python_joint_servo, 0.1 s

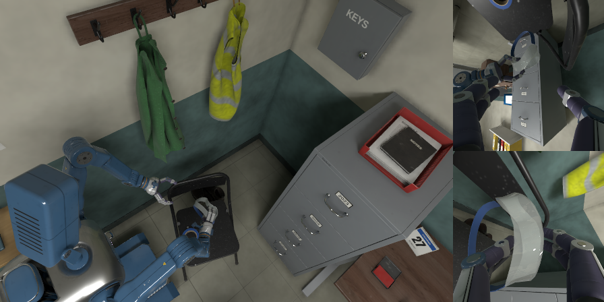R joints 112 -3 98 -49 64 36, 656 -44 773, 65 70 -29, 49 -9 87, 39, tips 0 -28 145, 12 28 147, -12 28 147. L joints 152 15 135 -56 37 -88, 533 123 894, 62 -56 -55, 70 71 5, 96, tips 0 57 145, 12 -56 147, -12 -56 147. Torso joints 595. Camera 337 -411 2255, 38 36 -85, 79 -60 9
right.servo_j([1.959, -0.052, 1.707, -0.848, 1.125, 0.632])
right.gripper.move(0.039)
right.move_thumb(0.000, -0.028, 0.145)
right.move_index(0.012, 0.028, 0.147)
right.move_middle(-0.012, 0.028, 0.147)
left.servo_j([2.653, 0.257, 2.352, -0.972, 0.651, -1.528])
left.gripper.move(0.096)
left.move_thumb(0.000, 0.057, 0.145)
left.move_index(0.012, -0.056, 0.147)
left.move_middle(-0.012, -0.056, 0.147)
torso.move(0.595)

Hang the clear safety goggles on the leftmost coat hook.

right.servo_j([1.984, -0.040, 1.696, -0.956, 1.149, 0.550])
right.gripper.move(0.024)
right.move_thumb(0.000, -0.012, 0.140)
right.move_index(0.012, 0.014, 0.143)
right.move_middle(-0.012, 0.015, 0.143)
left.servo_j([2.653, 0.256, 2.352, -0.971, 0.652, -1.527])
left.move_index(0.012, -0.056, 0.146)
left.move_middle(-0.012, -0.056, 0.146)
